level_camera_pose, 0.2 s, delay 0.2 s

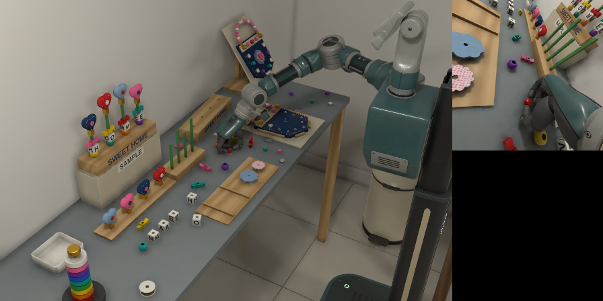R 14 1155 1650, 0 100 0, -87 0 -49, 9, tips 17 30 106, 18 64 107, 6 43 74, -10 40 66, -22 39 59. Base. Camera 1155, 0 57 82, 100 0 0
R503789662500600500413500451009t500500500i500500500m500500500r500500500l500500500 B500500500

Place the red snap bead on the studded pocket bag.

R503789662500600500413500451002t501503500i500493500
